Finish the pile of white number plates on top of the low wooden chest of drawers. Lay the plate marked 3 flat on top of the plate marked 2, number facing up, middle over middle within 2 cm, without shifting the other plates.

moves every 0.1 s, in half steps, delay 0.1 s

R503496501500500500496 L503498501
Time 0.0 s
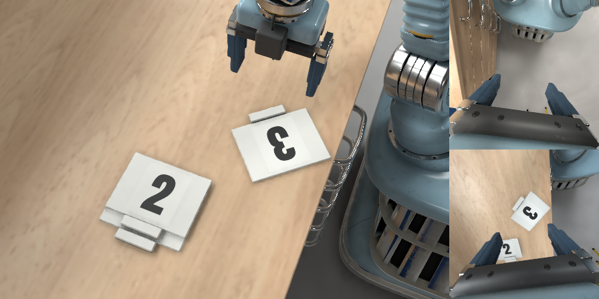C560 R519644361500600500592500461094e572609416 L601640306500600500592500461094e671609332

R502510508500494500500
R501532520500482500491
R502554532500466500500
R503568538500450500494
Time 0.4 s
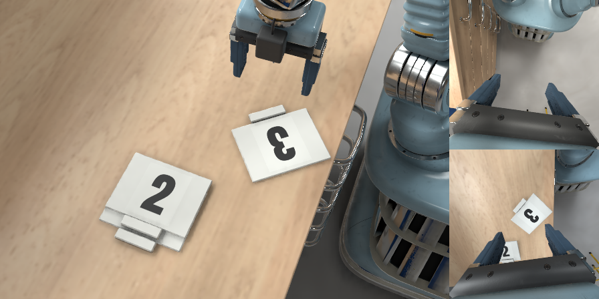C560 R519650365500600500596500472084e575609419 L601640306500600500592500461094e671609332

R502578539500438500500
R502580537498436501500
R503576530498442501500
R503570523501450502500
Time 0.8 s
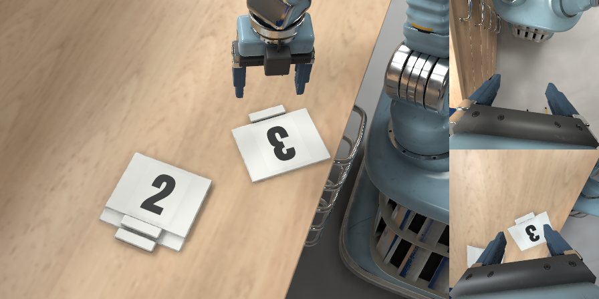C560 R519667372500600500599500516078e578610426 L601640306500600500592500461094e671609332

R501556515501466502500
R502540508500482500500
R502524504
R501512502
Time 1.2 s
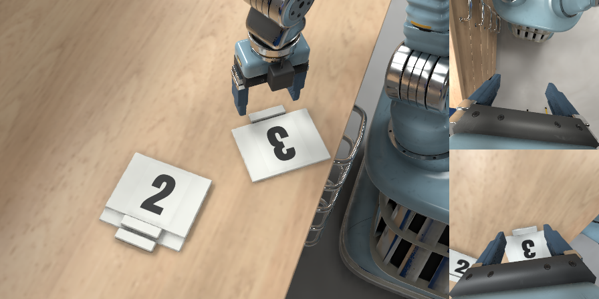C560 R519677374500600500595500532078e578611427 L601640306500600500592500461094e671609332

R503504501
hold
hold
R501496502
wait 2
R503494501
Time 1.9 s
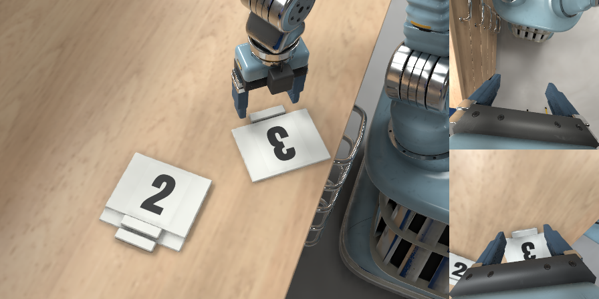C560 R519678374500600500595500531078e578611427 L601640306500600500592500461094e671609332

hold
hold
R501496502
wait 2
R503512501501498502500
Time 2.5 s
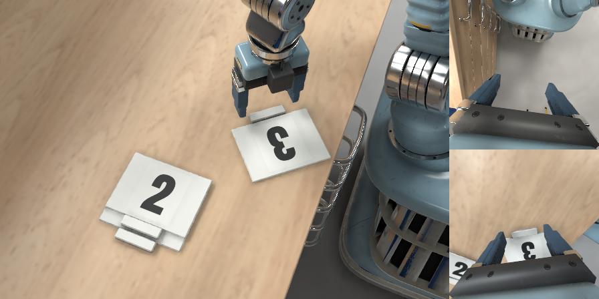C560 R519678374500600500595500531078e578611427 L601640306500600500592500461094e671609332

R502526499
R502524499
R502516499
hold
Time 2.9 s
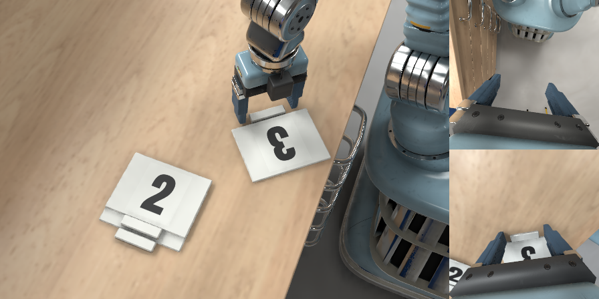C560 R519683374500600501595500532078e577611427 L601640306500600500592500461094e671609332

R501500502
hold
R503496501498500501460
R503496501498500501460
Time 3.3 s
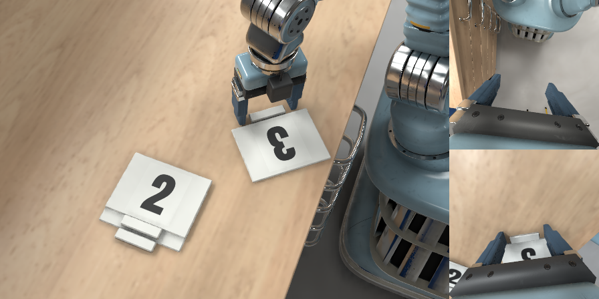C560 R519683374500600500595500532077e578611427 L601640306500600500592500461094e671609332

R503496501500500500460
R500496500500500500460
R500498500500500500490
R502498499500500500490
R503490501500500500490
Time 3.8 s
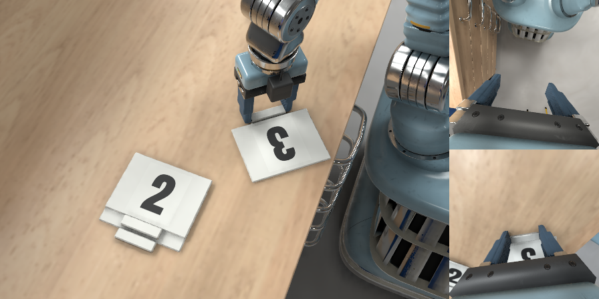C560 R519683374500600500595500532059e578611427 L601640306500600500592500461094e671609332

R503480501
R503466501
R503458501
R500464500
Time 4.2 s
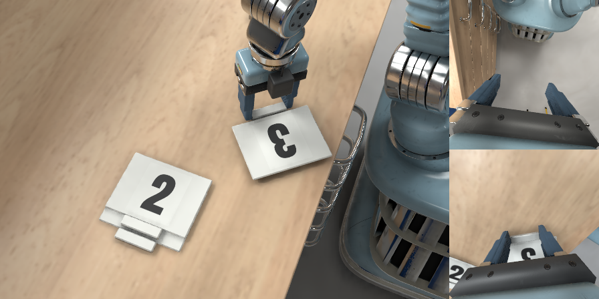C560 R519679374500600500595500532059e578611428 L601640306500600500592500461094e671609332

R500480500
hold
hold
R480494487500508500500
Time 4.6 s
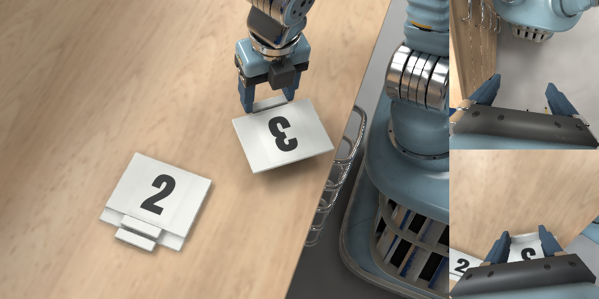C560 R519676374500600500595500532059e578611428 L601640306500600500592500461094e671609332

R455494471500520500500
R431494456500540500500
R421494448499554503500
R413496445499562503500
